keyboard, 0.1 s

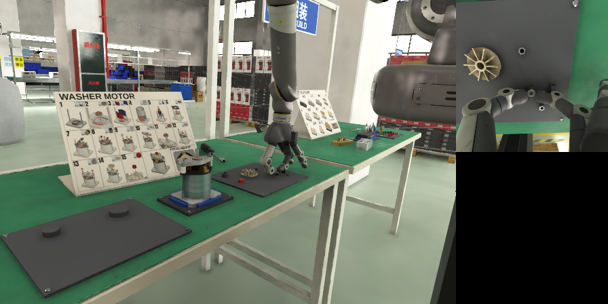R 183 318 1019, -1 100 0, 73 0 68, 13, tips 0 -20 158, 30 125 157, 0 17 160, -30 125 157. Base. Camera 328, 1 24 97, 100 -5 0

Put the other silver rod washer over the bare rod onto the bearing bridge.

> f1 x8 thumb 0 1 0 middle 0 -2 0
